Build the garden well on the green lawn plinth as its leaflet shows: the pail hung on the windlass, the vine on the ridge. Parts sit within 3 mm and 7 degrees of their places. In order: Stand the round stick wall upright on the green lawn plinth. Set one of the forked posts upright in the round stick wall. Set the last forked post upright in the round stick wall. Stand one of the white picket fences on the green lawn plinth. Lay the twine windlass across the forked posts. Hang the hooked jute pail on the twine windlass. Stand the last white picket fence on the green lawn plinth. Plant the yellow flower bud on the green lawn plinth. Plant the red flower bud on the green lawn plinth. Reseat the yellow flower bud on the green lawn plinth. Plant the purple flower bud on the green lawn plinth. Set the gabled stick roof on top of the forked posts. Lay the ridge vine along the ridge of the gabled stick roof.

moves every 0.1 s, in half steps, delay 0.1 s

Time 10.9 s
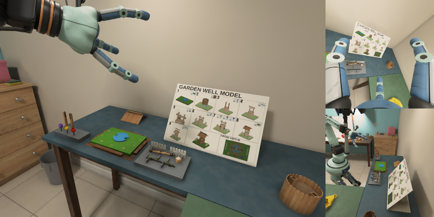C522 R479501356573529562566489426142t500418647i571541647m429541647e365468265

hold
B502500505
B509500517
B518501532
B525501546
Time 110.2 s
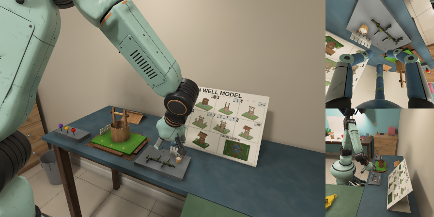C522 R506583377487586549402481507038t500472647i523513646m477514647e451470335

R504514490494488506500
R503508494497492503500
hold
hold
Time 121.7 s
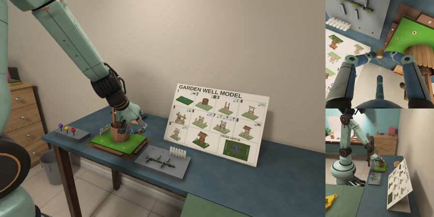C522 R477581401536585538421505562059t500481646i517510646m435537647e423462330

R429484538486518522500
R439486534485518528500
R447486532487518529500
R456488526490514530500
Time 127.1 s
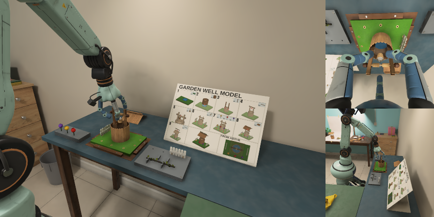C522 R449571411512597520441491580067t500475646i521512646m435537647e423462330

R497470494
R500484497
R500494500
R500500500
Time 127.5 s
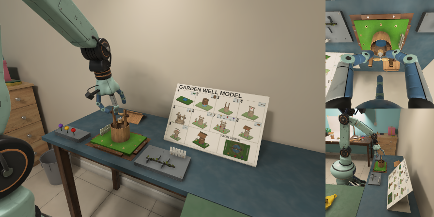C522 R449565410512597520441491580067t500475646i521512646m435537647e421461325

hold
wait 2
R516506496500508497500t500503500i497498500m510494499
R533512491500516494500
R548518487499522490500m509495499
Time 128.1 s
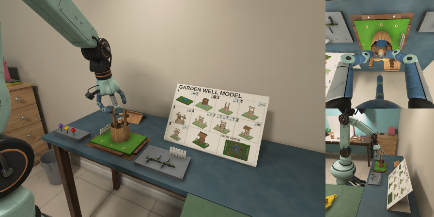C522 R450566410513597519443491582064t500476646i521512646m438536647e421461326

R560522484499528487500m511494500
R568524481499532487500m511493500
R570524480499532487500m511493500
R571524481497532486500m511494500
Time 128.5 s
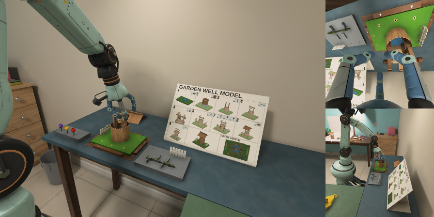C522 R463570406524596515460496592050t500478646i518510646m452528646e423462329

R571524481499534484500m511494500
R571524481499534484500m511494500
R571524481499532484500m510494500
R571526481499532484500m510494500
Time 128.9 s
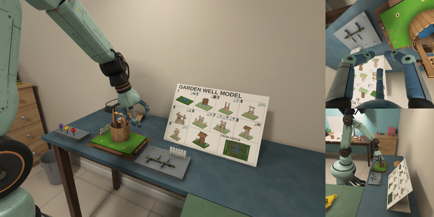C522 R479576401536593506484500599040t500478646i518510646m464521646e426464336

R571526481497534486500m510494500
R571524481497534486500m510494500
R571524481499532484500t500502499i498499499m501499499
R570524483499532484500t500508497i491495496m506497497
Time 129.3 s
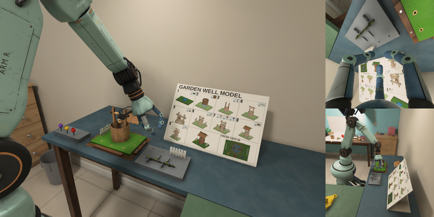C522 R495581397545589494509502600031t500478646i518510646m476514646e433468345

R565524484499530487500t500501500i499499500m502499500
R555520485500526489500t500504499i494497498m509495498
R544514488499520490500t500495502i505503502m500500502
R533510491499514493500m501500502
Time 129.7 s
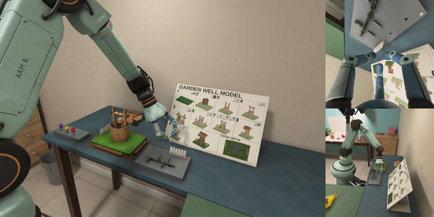C522 R510586393550585483531500595021t500482645i514508645m481511645e440474353

R523508495500510494500m499501502
R511504497500506497500
hold
R500500500
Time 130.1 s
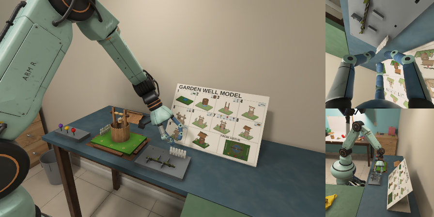C522 R515588391552583479539499592027t500479647i518510646m481511647e443476356

hold
hold
R500516500
R500532500
R500536503500498500500
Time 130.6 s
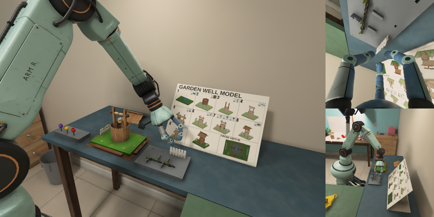C522 R515589391552583478539499592027t500478647i518510646m481511647e444477357

R500532503
R500526500
R500522500
R500512500
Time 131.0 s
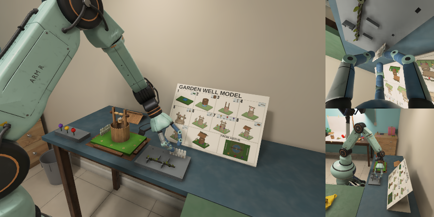C522 R515596392552583479539500592027t500478647i518510646m481511647e446480360

hold
hold
Rt500505500i497498501m505497500
hold
Rt500505500i496498500m505497500
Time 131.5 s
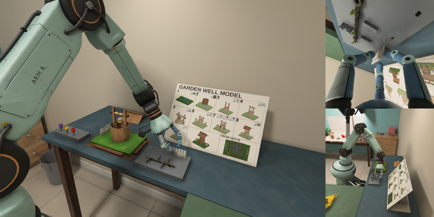C522 R515598392552583479539499592025t500479647i518510646m482510647e447481361

Rt500505500i495497500m505497500
Rt500505500i495497500m505497500
Rt500505500i495497500m505497500
Rt500505500i495497499m505497499
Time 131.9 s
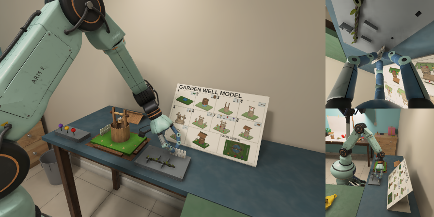C522 R515598392552583479539499592012t500486647i513507647m488507647e447481361

Rt500505500i495497499m505497499
Rt500500499i495497500m505497500
Rt500499499i496497500
Rt500504499i498498499m503498498
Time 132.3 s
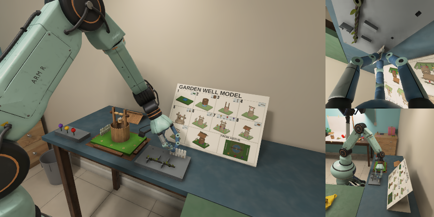C522 R515598392552583479539499592003t500489647i508505647m493505648e447481361

Rt500508498i495497496m507496495
Rt500507498i496498497m505497496
hold
Rm504496497
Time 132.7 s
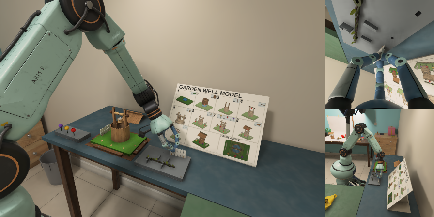C522 R515598392552583479539499592001t500490647i507505647m494505647e447481361

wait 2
R500480500i496497497
R500462500m505496496
R493462501501492501500
R486472503503484503500t500505497
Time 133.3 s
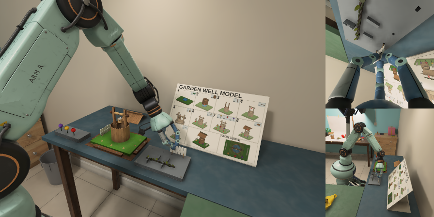C522 R515594392552583479538499592001t500490647i507505646m494505647e445479359

R477480505503476506500m505496497
R472486508501468510500
R469490508501466510500t500505498i495496497
R467492507503464509500
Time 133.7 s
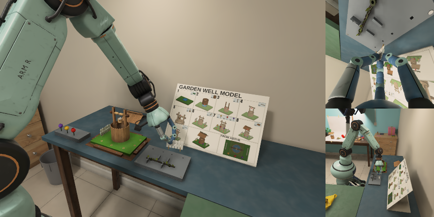C522 R511589393551585489521499598001t500491647i507505646m494505647e441474353

R466492508501464507500t500506498m506495497
R467492509503464506500
R467496509503464506500t500506497
R467498507503464506500
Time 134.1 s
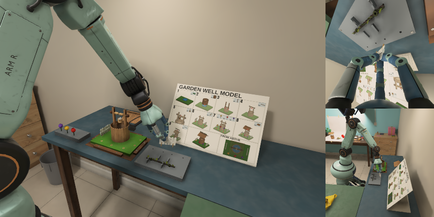C522 R503587396548588504494498600001t500491647i507505646m494505647e436469346

R466498508503464503500
R466498508503464500500
R464500509503464500500
R466500508503464500500
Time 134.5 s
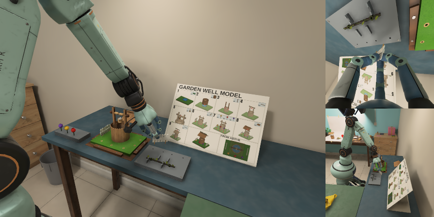C522 R496587398543588518467496594001t500491647i507505646m494505647e432467341

R466502508504464499500
R464504509506464497500
R464508509503464497500
R464512509503464497500
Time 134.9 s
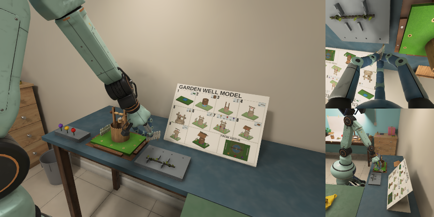C522 R488587400538587532442495581001t500491647i507505646m494505647e430465338

R464514509504462496500
R464516509503464494500
R464516509503466494500
R466516508503468494500
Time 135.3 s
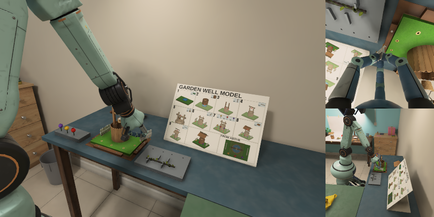C522 R480589402530585543422496562001t500491647i507505646m494505647e429465337

R472516508504472496500
R476514507504476496500
R483510505501484496500
R489506503501490499500
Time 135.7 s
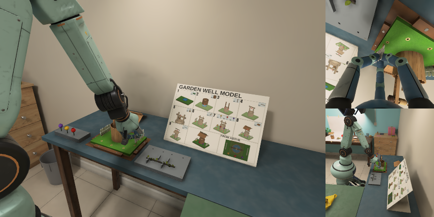C522 R474592404524583551411498546001t500491647i507505646m494505647e430466339

R493504501501494499500
hold
hold
hold
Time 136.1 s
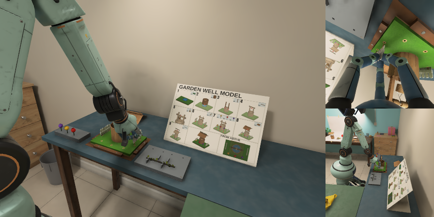C522 R472593405522582553408499539001t500491647i507505646m494505647e431466340

hold
R501502501500498503500
R501506501500498506500
R501510501500500506500
R500510500
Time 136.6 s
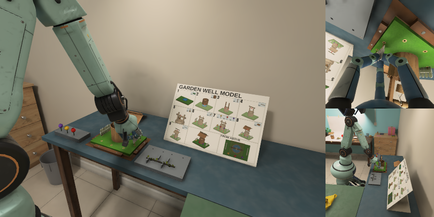C522 R472594405520582553408498538001t500491647i507505646m494505647e432466340

R500510500501500501500
R500512500
R500512500
R500510500
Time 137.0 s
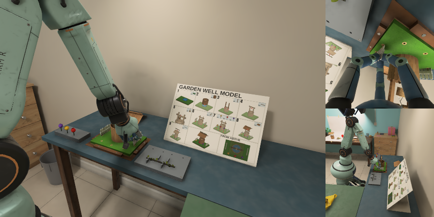C522 R472596405518582554408496538001t500491647i507505646m494505647e434467343

R500508500
hold
R500500500
hold
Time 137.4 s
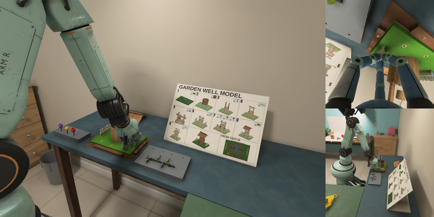C522 R472598405519582554408496538001t500491647i506505646m494505647e435468344

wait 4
Rt500504498i496497498m504497497
Rt500501499i499499499m501499499
Rt500499500i501501500m499501500
Rt500497500i503502500m497502500
Rt500495500i505503500m494503500
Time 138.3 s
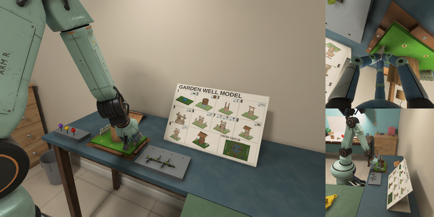C522 R472598405519582554408496538003t500490647i507506646m493506647e434468344

R500500500t500484499i513506500m486507499
Rt500488500m488506500
Rm491504500
hold
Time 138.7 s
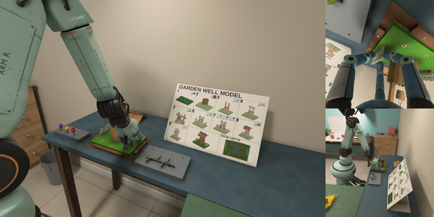C522 R472598405518582554408496538026t500477646i517510646m483511646e434468344

hold
R500496500
R497480500
R496466499
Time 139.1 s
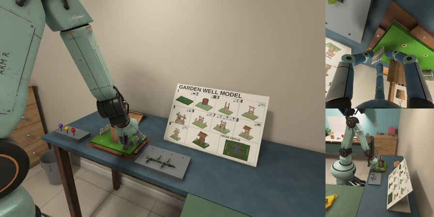C522 R472597405518582554408496538033t500475647i520512646m479513647e434468343

R486460491496500499500
R478460486492502497500
R471466478489504494500
R468478475489506491500
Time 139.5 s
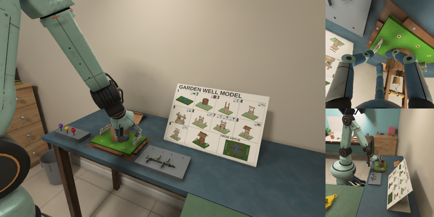C522 R468588403521584550408499539033t500475647i520512646m479513647e427464334

R471488478490504493500
R478492483492504497500
R482492484494504500500
R479492484494502503500
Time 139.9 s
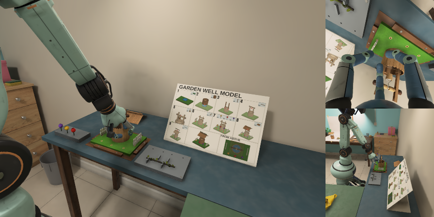C522 R463585398526586543410506543033t500475647i520512646m479513647e421461326

R476490484494502506500e489496474
R480490486494504506500
R468486481493504507500
R449472474489508511500
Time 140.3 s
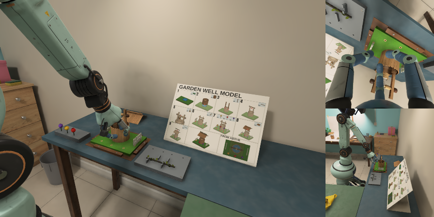C522 R458583394524589539411505545033t500475647i520512646m479513647e419461321

R430472465483514517500
R411470477484516518500
R402474500486518520500
R401484524487518515500
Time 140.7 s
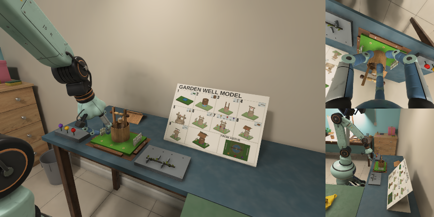C522 R442577388518595527416500554033t500475647i521512646m479513647e417460308

R400490541490518510500
R404494551493516507500
R409496555496514504500
R411498561499514504500
